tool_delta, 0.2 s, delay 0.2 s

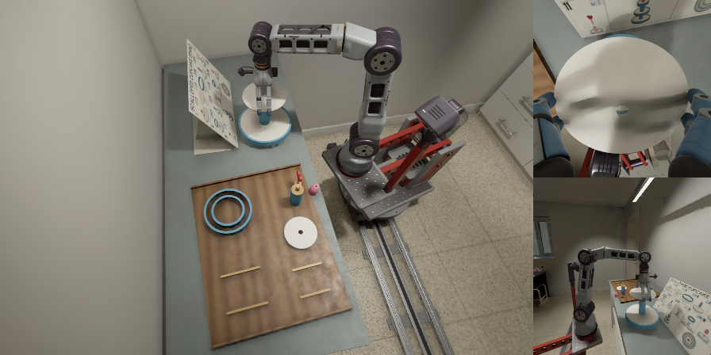R -14 804 835, 2 100 1, -2 -1 100, 126, tips 18 -91 135, 18 92 135, -18 92 135, -18 -92 135. Base. Camera 1001, 0 87 50, 100 1 0

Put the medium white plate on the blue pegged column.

R500503518499500500500t500506503i500491505m500487507r500511507 B500500500
